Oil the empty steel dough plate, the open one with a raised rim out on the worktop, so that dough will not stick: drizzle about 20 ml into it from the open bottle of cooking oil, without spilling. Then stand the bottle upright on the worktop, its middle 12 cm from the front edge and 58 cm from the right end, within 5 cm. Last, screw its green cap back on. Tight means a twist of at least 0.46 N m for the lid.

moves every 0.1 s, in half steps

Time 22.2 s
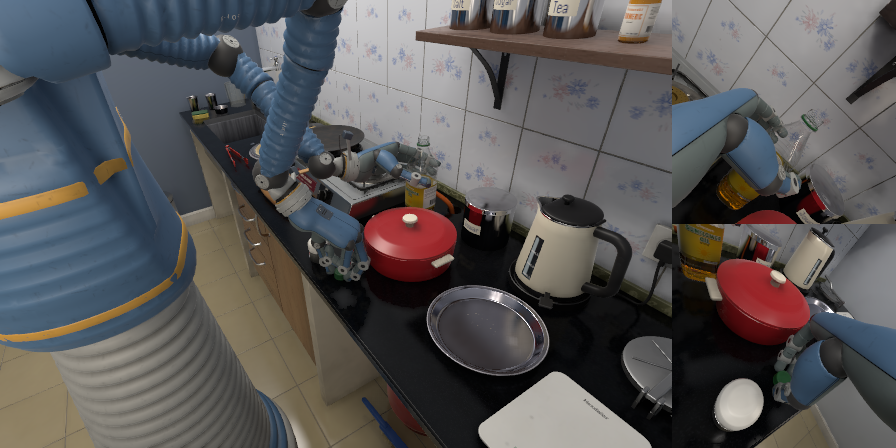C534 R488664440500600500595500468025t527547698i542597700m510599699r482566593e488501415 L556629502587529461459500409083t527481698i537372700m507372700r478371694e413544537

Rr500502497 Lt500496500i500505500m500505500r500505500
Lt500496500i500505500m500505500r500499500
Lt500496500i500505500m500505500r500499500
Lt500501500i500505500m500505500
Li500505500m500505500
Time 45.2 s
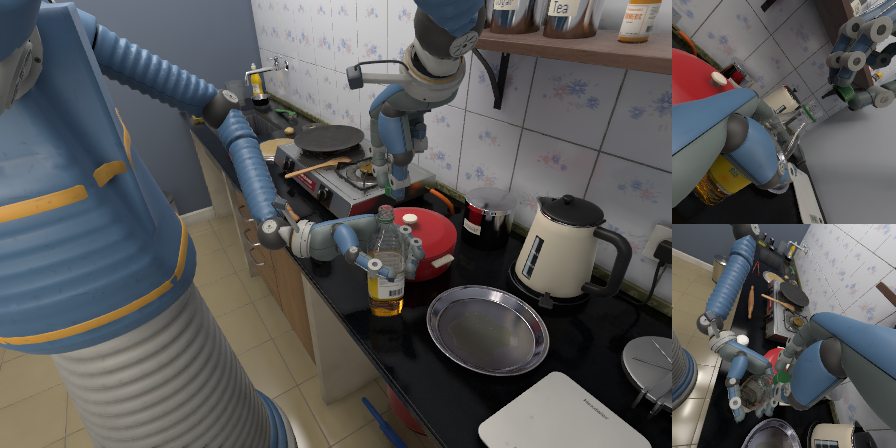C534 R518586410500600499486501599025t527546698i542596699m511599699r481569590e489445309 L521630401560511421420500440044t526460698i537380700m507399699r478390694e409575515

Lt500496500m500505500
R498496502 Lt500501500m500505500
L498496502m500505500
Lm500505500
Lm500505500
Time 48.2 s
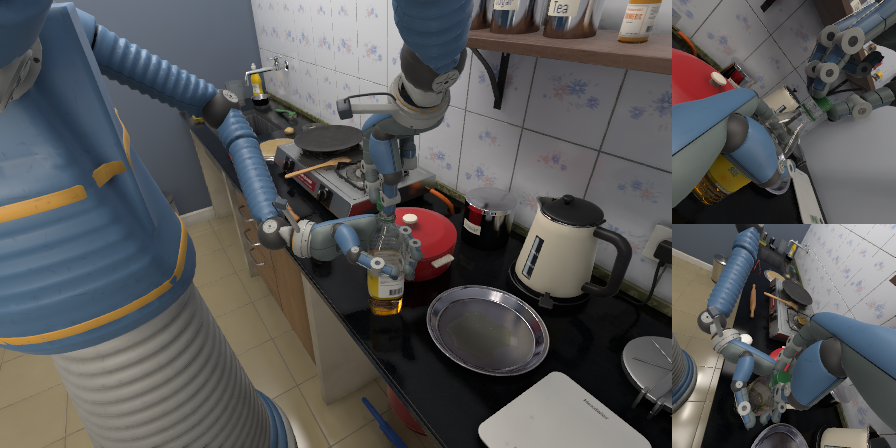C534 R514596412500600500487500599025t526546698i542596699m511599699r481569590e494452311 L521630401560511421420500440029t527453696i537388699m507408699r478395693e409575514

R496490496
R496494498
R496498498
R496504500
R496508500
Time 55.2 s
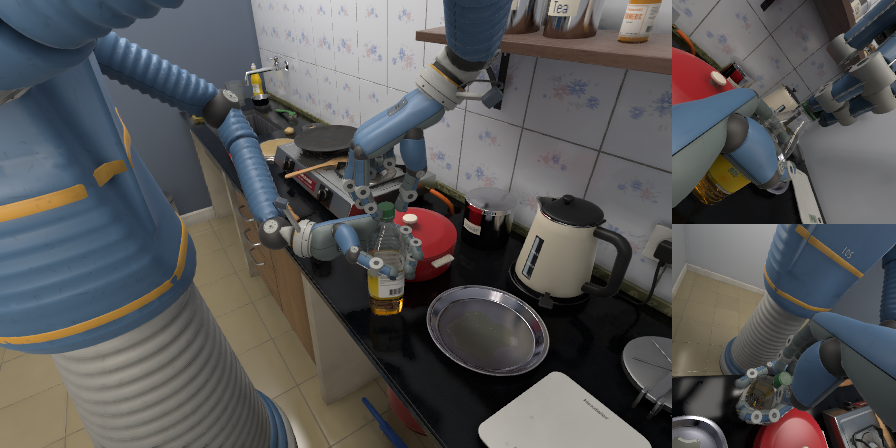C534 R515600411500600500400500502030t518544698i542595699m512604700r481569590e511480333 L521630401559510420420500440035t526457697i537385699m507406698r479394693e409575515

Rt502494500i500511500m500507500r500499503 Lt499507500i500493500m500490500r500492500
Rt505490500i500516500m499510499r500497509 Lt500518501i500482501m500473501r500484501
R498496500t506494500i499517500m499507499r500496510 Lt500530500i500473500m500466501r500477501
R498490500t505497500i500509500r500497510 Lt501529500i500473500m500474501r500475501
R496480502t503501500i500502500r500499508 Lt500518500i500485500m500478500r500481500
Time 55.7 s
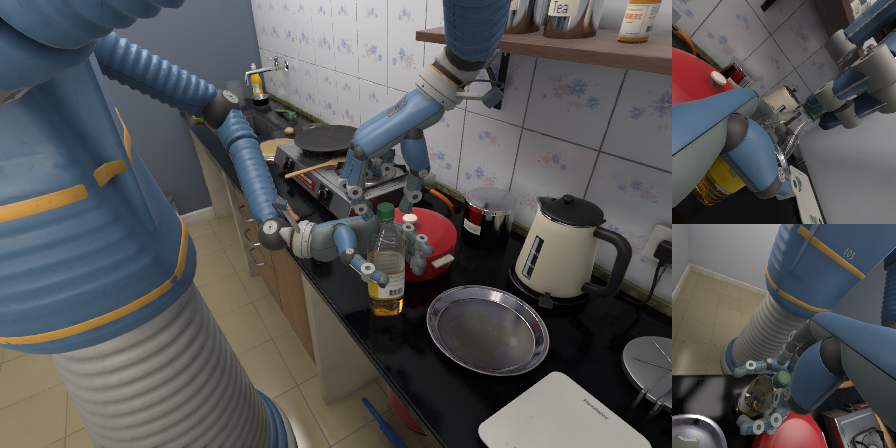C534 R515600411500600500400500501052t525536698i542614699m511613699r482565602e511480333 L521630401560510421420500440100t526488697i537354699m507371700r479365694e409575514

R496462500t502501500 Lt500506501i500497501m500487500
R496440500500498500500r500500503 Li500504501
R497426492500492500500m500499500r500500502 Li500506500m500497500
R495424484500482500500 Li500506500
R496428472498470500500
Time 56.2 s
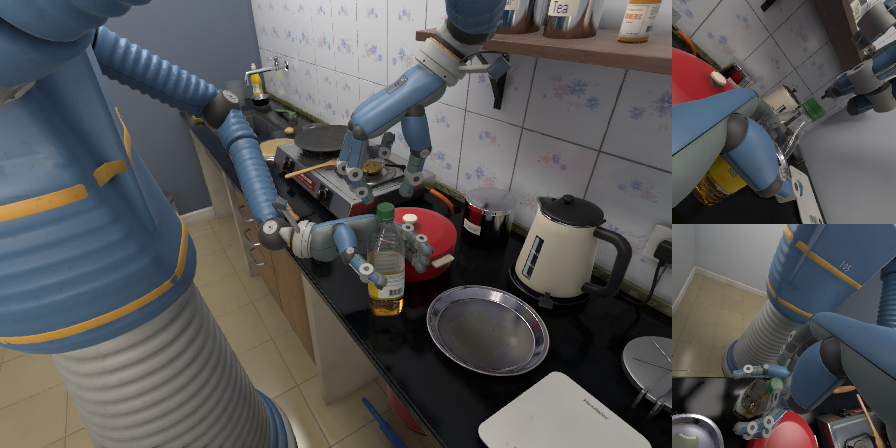C534 R515590410500600501400500498050t526537698i542613699m511613699r482565606e509475331 L521630401560510421420500440106t526491698i537358700m507360700r478359694e409575514

R495436462498460500500
R495440456498454500500
R495442454498452500500
R495444454496452502500 L494496506
R495448456496454502500 L489492513
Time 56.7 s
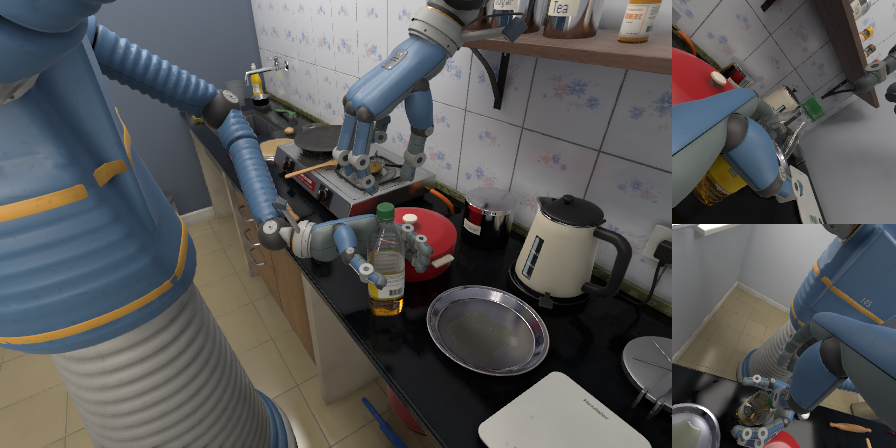C534 R514577401500600502406501467050t526537698i542613699m511612699r482565607e507469329 L521630401560510421420500440105t526491698i537359700m507360700r478359694e409575514

R495454464496460502500 L482488527
R496466472496470500500 L475484542
R497476482496480500500 L468480554e478486553
R497486490 L464478562
L457474567
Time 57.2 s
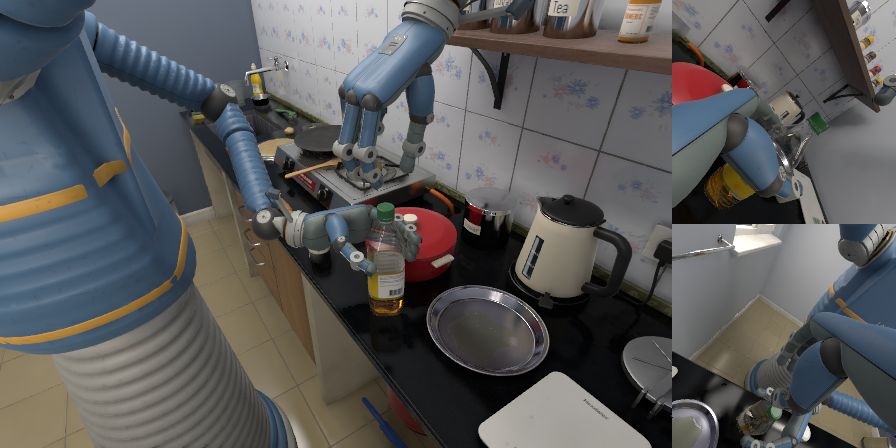C534 R514572397500600501413500451050t526537698i542613699m511612699r482565607e505465328 L516628410560511421421500439105t526491698i537359700m507359700r478359694e406573522

L451470573
L442464578
L440460582
L443460574e455468575
L454468559e462476559
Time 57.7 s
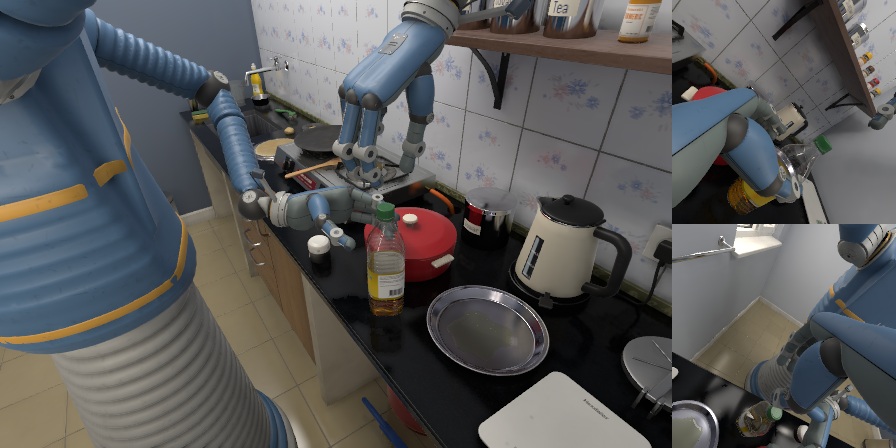C534 R514572396500600500413500451050t526537698i542613699m511612699r482565607e505465328 L506622424561512421421500439105t526491698i537359700m507359700r478359694e398567537

L467476540
hold
hold
hold
hold
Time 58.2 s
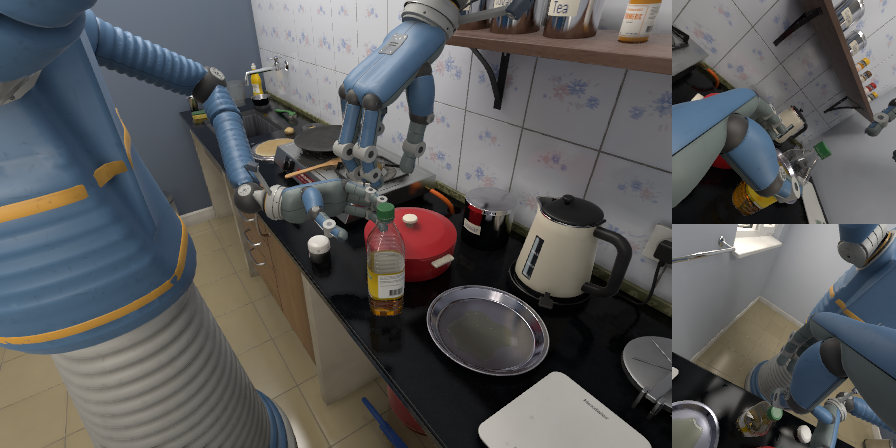C534 R514572396500600500413500451050t526537698i542613699m511612699r482565607e505465328 L503620428560511421420500440105t526491698i537359700m507359700r478359694e395565543

hold
hold
hold
hold
hold
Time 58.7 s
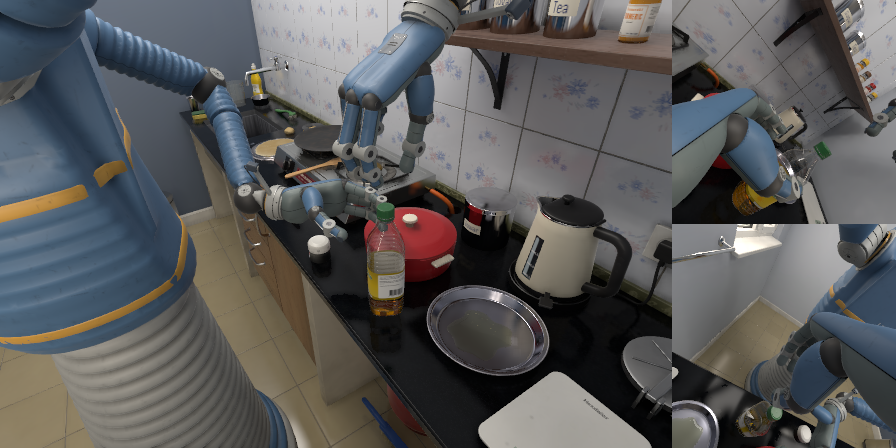C534 R514572396500600500413500451050t526537698i542613699m511612699r482565607e505465328 L503620428560510421420500440105t526491698i537359700m507359700r478359694e394565543

hold
hold
hold
hold
hold
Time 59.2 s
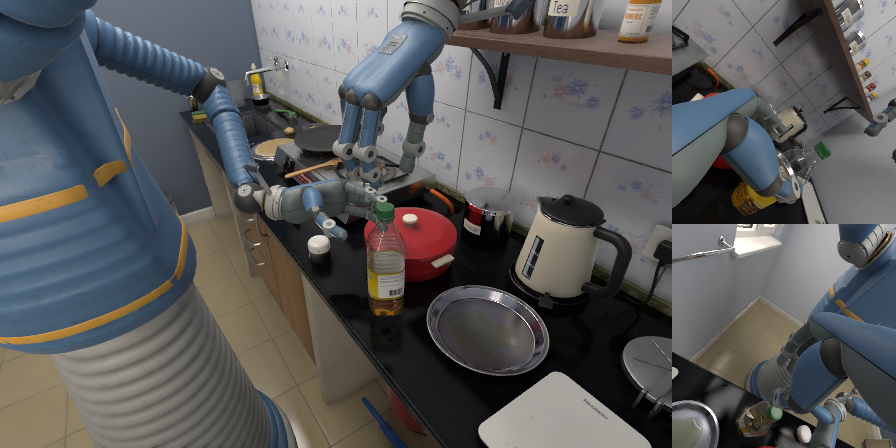C534 R514572396500600500413500451050t526537698i542613699m511612699r482565607e505465328 L503620428560510421420500440105t526491698i537359700m507359700r478359694e394565543

hold
hold
hold
hold
hold
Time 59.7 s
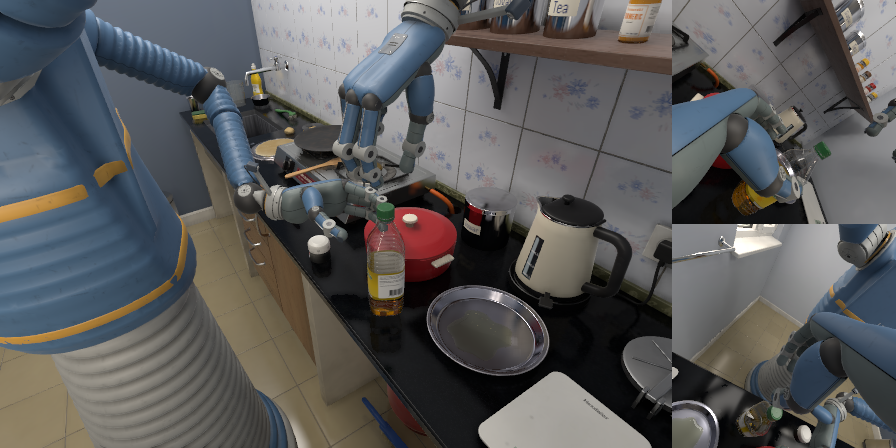C534 R514572396500600500413500451050t526537698i542613699m511612699r482565607e505465328 L503620428560510421420500440105t526491698i537359700m507359700r478359694e394565543

done
